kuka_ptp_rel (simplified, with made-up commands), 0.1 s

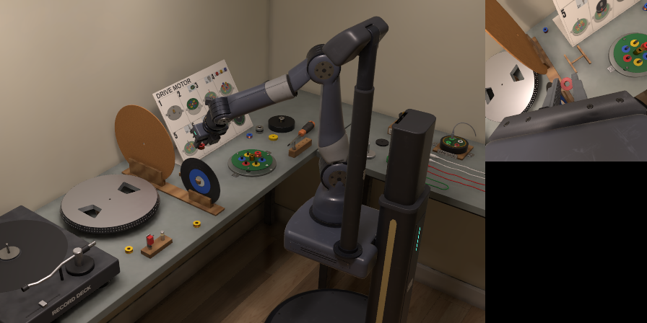R joints -30 15 97 -40 50 -105, 503 128 207, 56 -24 -79, -40 -92 0, 24. Torso joints 428. Base. Camera -624 1637 1261, 46 -72 -51, -84 -54 0

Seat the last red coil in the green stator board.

PTP_REL {A1 2.19, A2 0.16, A3 2.00, A4 -1.36, A5 -0.89, A6 3.21}
GRIP(15.7)
